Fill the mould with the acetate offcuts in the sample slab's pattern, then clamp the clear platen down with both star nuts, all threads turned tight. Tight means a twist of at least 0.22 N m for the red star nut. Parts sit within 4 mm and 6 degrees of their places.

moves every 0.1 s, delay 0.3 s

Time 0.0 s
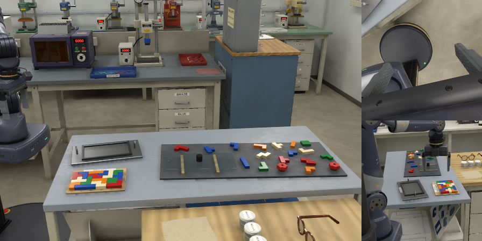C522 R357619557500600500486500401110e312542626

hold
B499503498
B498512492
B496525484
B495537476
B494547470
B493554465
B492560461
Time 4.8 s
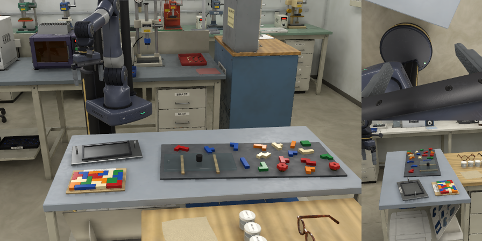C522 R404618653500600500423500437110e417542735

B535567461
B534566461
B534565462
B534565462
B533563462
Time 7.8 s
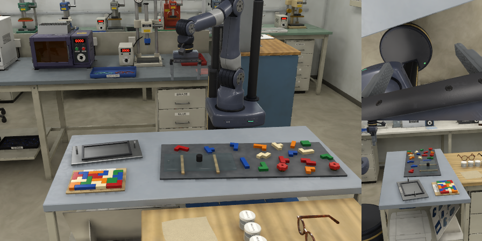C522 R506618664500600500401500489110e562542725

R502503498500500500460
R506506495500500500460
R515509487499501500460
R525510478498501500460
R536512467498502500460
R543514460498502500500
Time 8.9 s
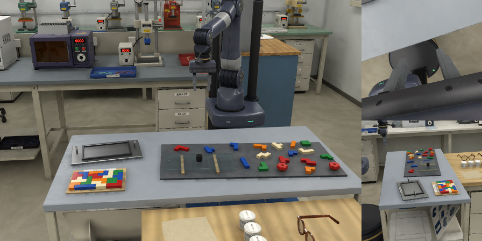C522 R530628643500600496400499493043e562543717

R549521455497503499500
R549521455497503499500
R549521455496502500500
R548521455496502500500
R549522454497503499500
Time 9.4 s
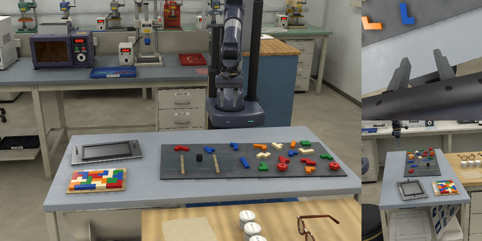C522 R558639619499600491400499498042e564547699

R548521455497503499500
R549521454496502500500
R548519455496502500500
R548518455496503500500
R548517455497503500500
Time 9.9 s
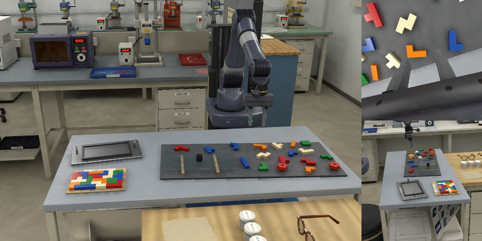C522 R585650595499599486400499503042e575559677

R548516455497502500500
R543514458496502500500
R538512463
R527510473498501499500
R517508483498501499500
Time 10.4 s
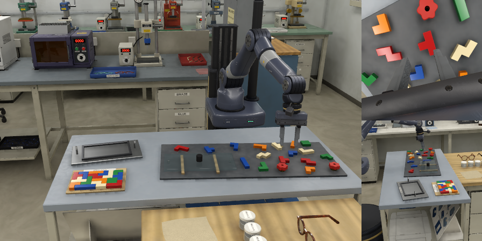C522 R613660571498598481400499508042e589581658

R507504492
R502502497499500500500
hold
hold
hold
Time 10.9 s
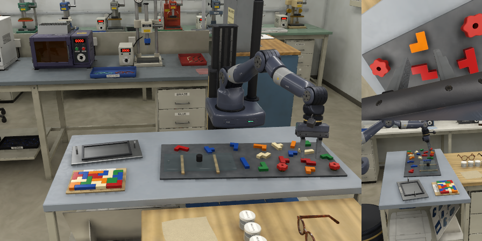C522 R624665561498598478400500510042e595594652

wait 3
R498498501
hold
R499499501
hold
hold
R499500500
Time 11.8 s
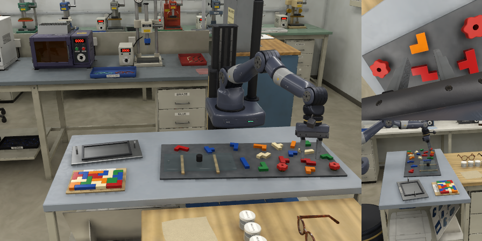C522 R624665561498597478400500509042e594594652

R500500498500501500500
R500502496500502500500
R500504495500503500500
R500506495
R500509496499502500500
R499510498
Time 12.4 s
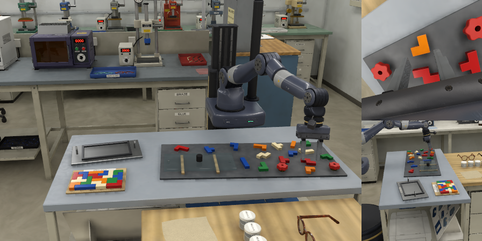C522 R624666559497597478401500512042e595598650

R500510500
R499508500
R499506501
R499504501
R500502501
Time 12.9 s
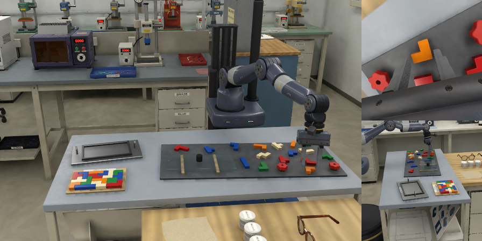C522 R625672558497597477401500514042e596602649

hold
hold
R499499501500500500488
hold
hold
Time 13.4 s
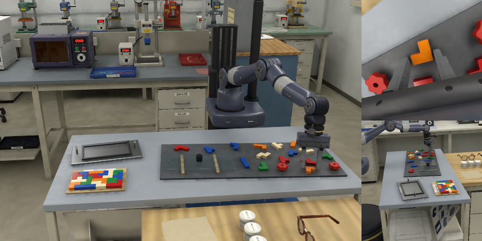C522 R625673558497597477401500514042e596602649

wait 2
R499499501500500499495
hold
R499499501500500500500
hold
R499497501
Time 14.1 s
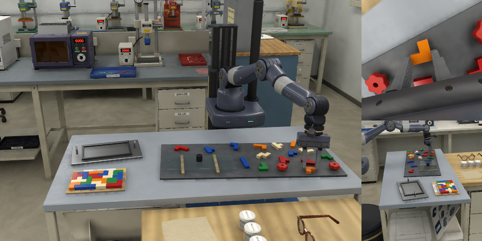C522 R625673558497597477401500514035e595602649

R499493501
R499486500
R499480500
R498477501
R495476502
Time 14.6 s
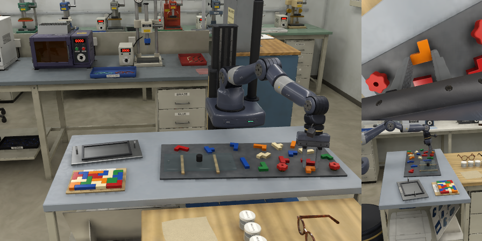C522 R624671558497597477401500514035e595601649

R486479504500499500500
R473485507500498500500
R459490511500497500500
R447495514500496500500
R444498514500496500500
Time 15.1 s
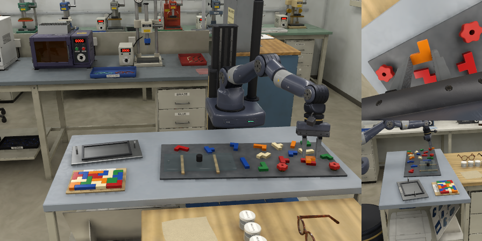C522 R622661558497597477401500513035e594596650

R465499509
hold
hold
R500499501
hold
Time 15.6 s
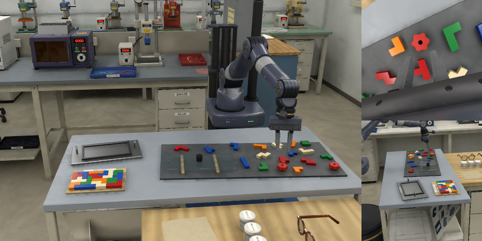C522 R598659563498597477400500507030e581580656

R500499501500500500512
R503501499500499500500
R507503497500498500500
R517506493500495499500
R526508489500492499500
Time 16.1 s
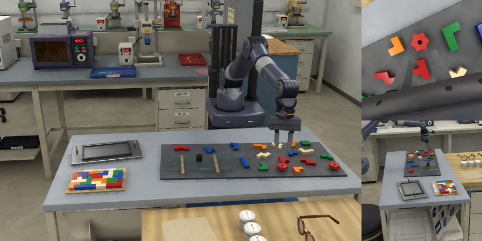C522 R599659563498597477400500507042e581581656

R528510489500492500500
R523510491500493500500
R513507494
R505505498
R501502500
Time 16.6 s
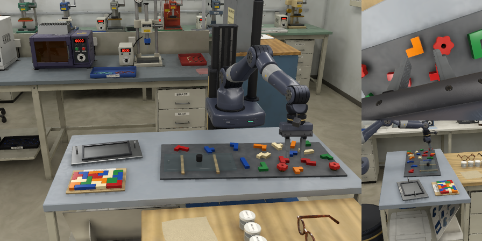C522 R611664558501597478400500495042e587591651

hold
R499499501
hold
hold
R499503501
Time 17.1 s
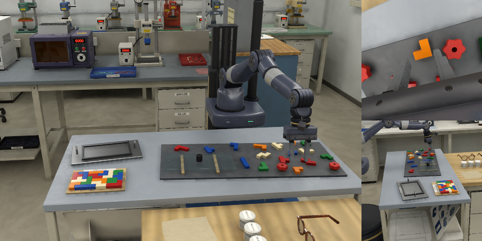C522 R613665557502597478400500494042e588593650

R499507501
R500511501
R500513501
R499511501
R499508501
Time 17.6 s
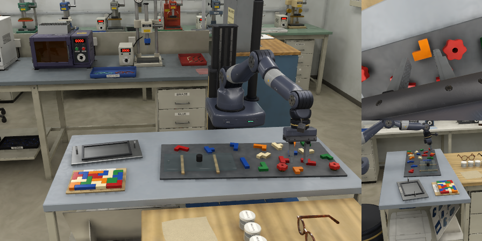C522 R613668557502597478400500494042e588594650

R499504500
R500502501
R499500501
hold
R499499501500500500489
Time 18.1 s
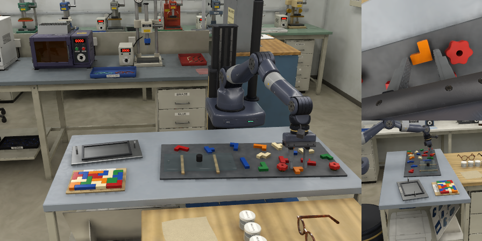C522 R613673557502597478400500494042e588595649

hold
hold
hold
hold
R500499500500500500495
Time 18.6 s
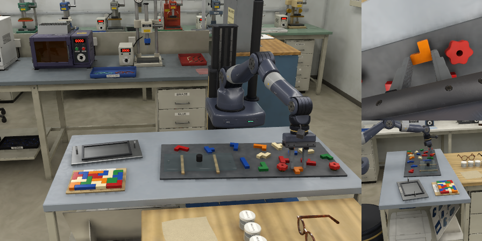C522 R613673557502597478400500494035e588595649

hold
R499499501
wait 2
R499495501
R499490501
R500484500
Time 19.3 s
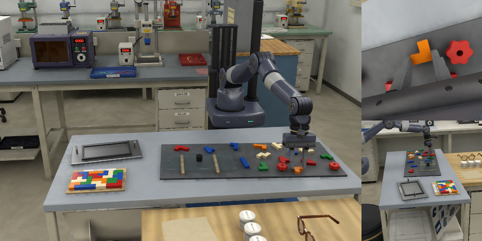C522 R613673557502597478400500494034e588595649

R499479501
R497477502
R493477503
R481482505
R467487509500499500500
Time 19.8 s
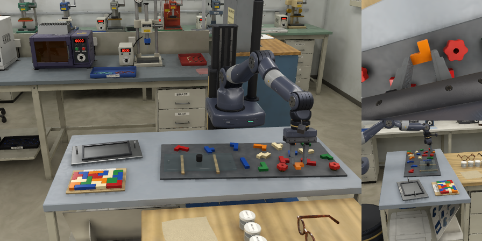C522 R613666557502597478400500494034e588592651

R452492513500498500500
R442497516500498500500
R436499518500497500500
R434499518500497500500
R433499518500498500500
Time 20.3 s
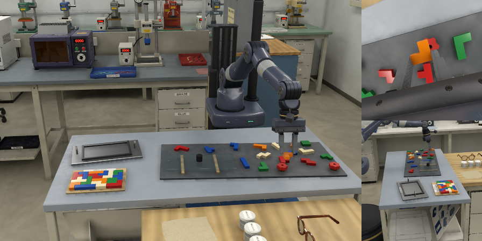C522 R596659561502597478400500492034e577580656

R433499518500498500500
R434499518500498501500
R434499518500498501500
R435499518500497500500
R434499518500497500500
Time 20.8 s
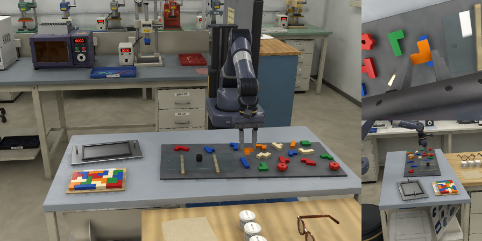C522 R560659570503597477401500487034e560571663

R434500518500498500500
R434500518500498500500
R434499518500498501500
R435499518500498501500
R434499517500497500500
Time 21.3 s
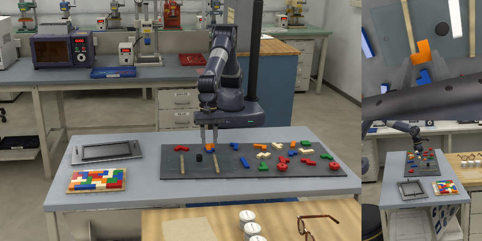C522 R523659578504597478402500482034e543571667

R435500517
R434501518500498501500
R435502518500497501500
R439505517
R446508515500498500500
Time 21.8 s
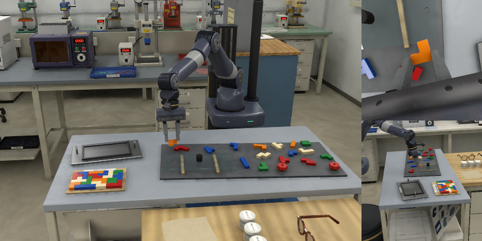C522 R487659587505597478402500478034e525579669

R461509511
R474510507
R487507504500500501500
R496505502
hold
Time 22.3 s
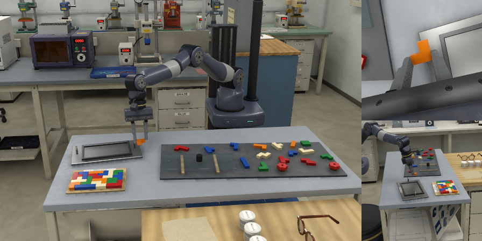C522 R459663593506597479403501474034e510595669

hold
hold
hold
hold
R502499500
R503499500
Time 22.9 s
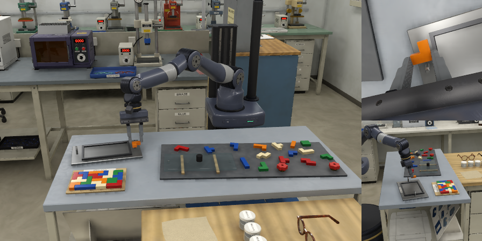C522 R456665594506598479403500474034e509596669

hold
R501499501
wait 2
B500498500
B501489500
B502475501
B503462501
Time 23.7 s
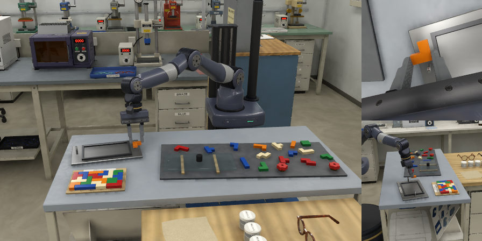C522 R457665594506598479403500474034e509596669

B504451501
B504443502
B504441502
B504442502
B504447501
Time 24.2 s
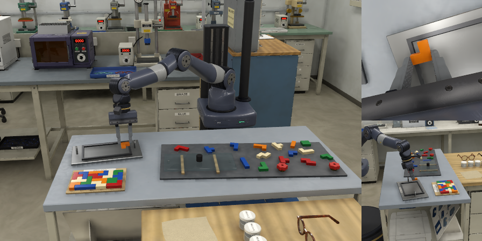C522 R439665590506598479404500474034e488596665

B504454501
B503466501
B501479501
hold
hold
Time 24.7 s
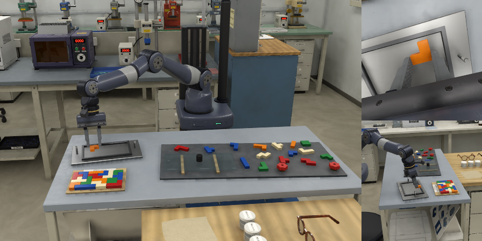C522 R411665584506598479404500473034e462596659

hold
hold
hold
hold
hold
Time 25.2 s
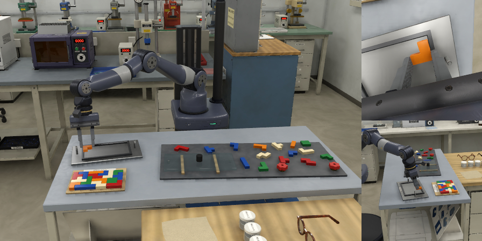C522 R409665584506598479404500473034e460596659

hold
R502499500501502501500
R503499500501503502500
R504500500501503503500
R503501501502502502500
R502502501501501501500
